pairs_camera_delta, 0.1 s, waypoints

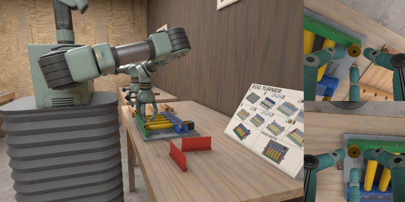R -28 90 940, 2 98 21, 22 -21 95, 35, tips 0 -25 147, 22 13 146, -22 13 146. L -101 29 1235, 2 98 21, -94 -5 34, 35, tips 0 26 147, 22 -13 146, -22 -13 146. Base. Camera 387, -2 -98 -21

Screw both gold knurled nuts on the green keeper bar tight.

R: position x=+1 y=+25 z=+6 rotation rx=-0.3 ry=+0.5 rz=+0.1 thumb thumb_x=+0 thumb_y=-1 thumb_z=+0 index index_x=+0 index_y=+0 index_z=+0 middle middle_x=+1 middle_y=+0 middle_z=+0 | L: position x=+2 y=+25 z=+6 rotation rx=+0.0 ry=+0.0 rz=+0.1 grip=+1 thumb thumb_x=+0 thumb_y=+0 thumb_z=+0 index index_x=+0 index_y=-1 index_z=+0 middle middle_x=+0 middle_y=+1 middle_z=+1 | base forward=+0 left=+0 turn_left=-0.1
